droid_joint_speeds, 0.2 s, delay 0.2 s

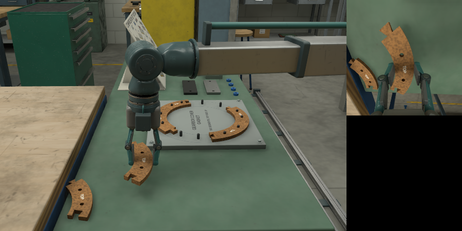R joints -13 92 216 213 0 -90 101, 926 197 64, 4 1 -100, -100 -4 -4, 42. Torso joints 616. Base. Camera 870 862 473, -2 -91 -42, -100 2 0

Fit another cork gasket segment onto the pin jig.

[0.27, 0.03, -0.131, -0.131, -0.01, 0.47, -0.96, 0.66, 0.000, 0.000, 0.000, 0.00]
